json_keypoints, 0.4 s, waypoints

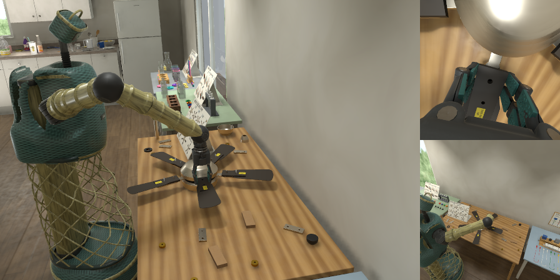R 770 -281 867, 0 -1 -100, 97 25 0, 53. Base. Camera 984 -1803 1708, -10 92 -39, 99 9 -4
{"arm": {"points": [769.7, -280.4, 986.6, 734.8, -290.9, 866.5, 805.8, -272.1, 866.7]}, "base": [0.0, 0.0, 0.000]}

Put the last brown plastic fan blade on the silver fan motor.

{"arm": {"points": [769.3, -280.4, 977.2, 739.8, -290.1, 857.1, 800.4, -274.2, 857.3]}}
